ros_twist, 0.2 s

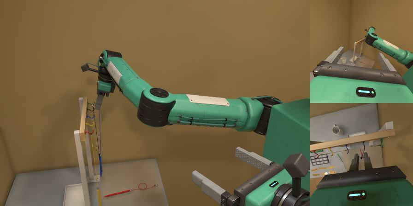R 583 -669 1331, 34 -6 -94, -19 -98 -1, 17. L 466 63 1541, 28 -96 -7, -96 -28 -1, 110. Camera 731 417 1895, -31 -83 -46, -94 35 0

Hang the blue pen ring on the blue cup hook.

right_twist: {linear: {x: -0.001, y: 0.076, z: 0.008}, angular: {x: 0.00, y: 0.00, z: 0.00}}
right_gripper: {position: 0.010}
left_twist: {linear: {x: 0.000, y: 0.000, z: 0.000}, angular: {x: 0.00, y: 0.00, z: 0.00}}
left_gripper: {position: 0.110}
